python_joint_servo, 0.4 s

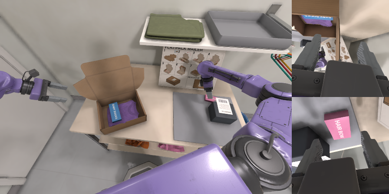R joints 82 74 77 78 -72 -112 -7, 423 -602 859, -33 -38 -87, 77 -63 -2, 74. L joints 101 49 64 64 -5 -83 107, 615 257 991, 4 -71 -70, 99 -5 10, 70. Torso joints 762. Base. Head -20 54. Camera 119 -25 1469, 55 -20 -81, -34 -94 0
right.servo_j([1.433, 1.290, 1.345, 1.362, -1.259, -1.946, -0.126])
right.gripper.move(0.074)
left.servo_j([1.759, 0.851, 1.117, 1.123, -0.085, -1.448, 1.869])
left.gripper.move(0.070)
torso.move(0.762)
base.move(0.000, 0.000, 0.000)
head.move(-0.348, 0.941)

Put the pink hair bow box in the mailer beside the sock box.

right.servo_j([1.419, 1.284, 1.337, 1.349, -1.274, -1.921, -0.137])
right.gripper.move(0.064)
left.servo_j([1.758, 0.851, 1.117, 1.121, -0.084, -1.448, 1.869])
head.move(-0.350, 0.940)
